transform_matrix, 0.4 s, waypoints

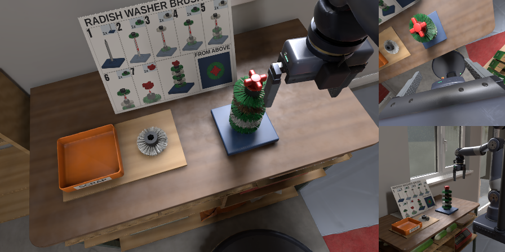R 434 -4 324, 0 0 -100, 0 -100 0, 110. Base. Camera 197 208 718, 47 -1 -88, -14 -99 -6
matrix: 1.000 0.000 -0.001 0.434 0.000 -1.000 -0.002 -0.004 -0.001 0.002 -1.000 0.324; gripper: 0.110
base: 0.000 0.000 0.000

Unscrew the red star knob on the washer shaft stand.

matrix: 1.000 0.000 0.000 0.434 0.000 -1.000 0.000 -0.004 0.000 0.000 -1.000 0.324
base: 0.006 0.038 -0.001
